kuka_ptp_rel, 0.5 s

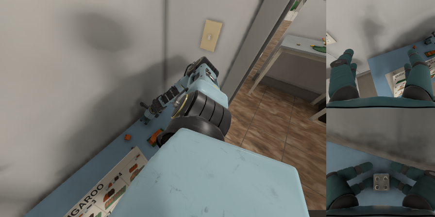R joints 23 82 -77 90 25 -9 153, 400 -488 11, 53 0 -85, 1 -100 0, 31, tips 19 -22 110, 19 25 110, -19 25 110, -19 -22 111. L joints 12 37 25 141 -104 97 -93, 423 237 438, 63 -52 -58, -63 -78 1, 112, tips 19 66 131, 19 -66 131, -19 -66 131, -19 66 131. Torso joints 756. Base. Head -67 50. Camera 83 -72 712, 25 -59 -76, -92 -39 0

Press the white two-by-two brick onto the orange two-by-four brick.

R: GRIP(22.3)
R: SET_thumb({thumb_x 0.0, thumb_y 0.7, thumb_z -2.2})
R: SET_index({index_x 0.0, index_y -4.0, index_z -2.0})
R: SET_middle({middle_x 0.0, middle_y -2.9, middle_z -1.7})
R: SET_ring({ring_x 0.0, ring_y 2.0, ring_z -2.6})
